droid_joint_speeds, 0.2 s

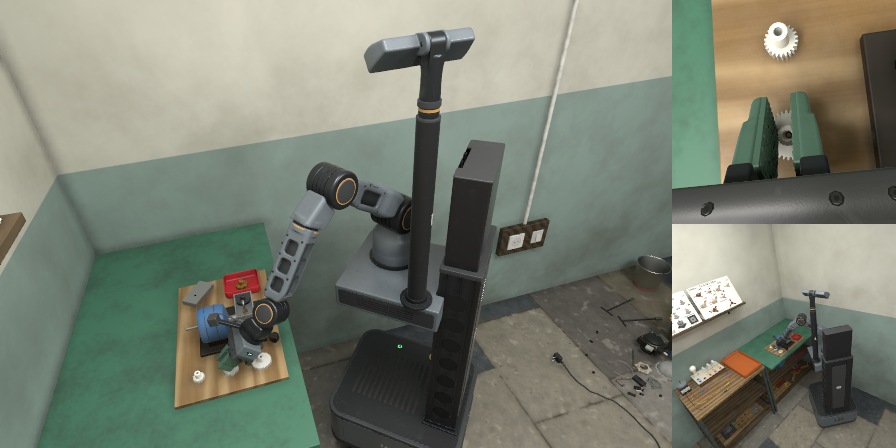R joints -70 45 98 72 -20 128, 324 539 48, 53 49 -69, 68 -73 0, 14. Torso joints 488. Base. Camera -269 1034 931, 38 -74 -56, -91 -42 -6

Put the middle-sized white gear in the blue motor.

[0.00, -0.06, 0.01, 0.11, 0.01, -0.12, 1.00, 0.000, 0.000, 0.000, 0.00]
